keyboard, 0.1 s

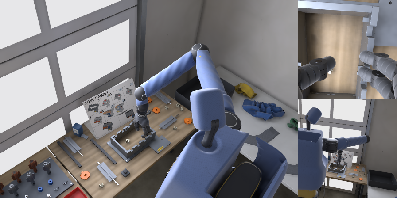R 34 1623 1243, 0 100 0, 70 0 -71, 39, tips 0 -32 177, 15 30 178, -15 30 178. Base. Camera 1736, 4 72 69, 100 -5 0

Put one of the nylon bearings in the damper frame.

> a12 f2 s1
